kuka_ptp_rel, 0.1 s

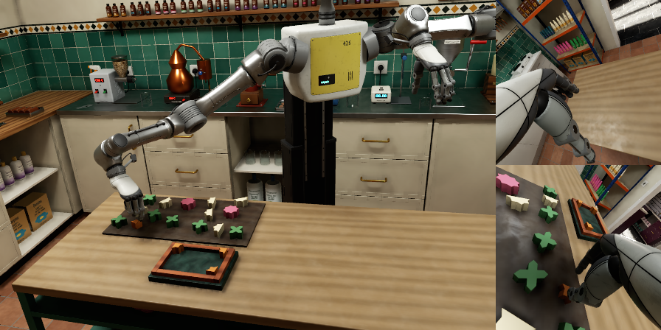R joints -15 55 47 58 83 -85 -78, 228 -835 904, 1 0 -100, 94 34 1, 16, tips 15 28 134, 16 74 135, 7 47 80, -11 43 71. L joints 88 50 -67 131 64 -97 98, 565 45 1262, 0 0 -100, -100 0 0, 104, tips 9 10 133, 25 -112 135, 6 -113 135, -11 -113 131. Torso joints 856. Base. Camera 1588 -875 1631, -87 29 -40, 34 94 -7

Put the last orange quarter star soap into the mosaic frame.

R: PTP_REL {A1 1.17, A2 1.06, A3 -0.62, A4 -3.46, A5 0.41, A6 -0.85, A7 -3.44}
R: GRIP(15.8)
